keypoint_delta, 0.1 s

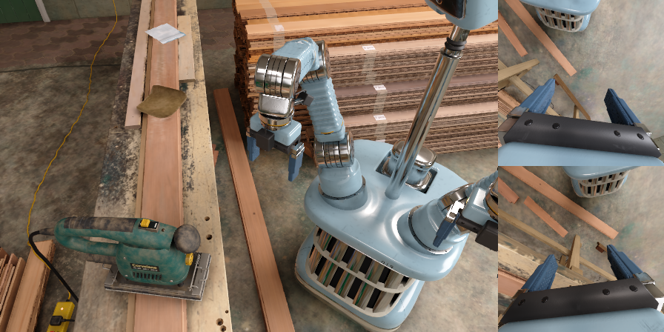R 48 590 574, 0 100 0, 80 0 -60, 94. L 373 562 331, 0 100 0, 80 0 -60, 94. Camera 1438, -1 72 69, 100 1 0

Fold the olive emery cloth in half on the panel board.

R501472500500500500500501500 L501471500499501499499501499
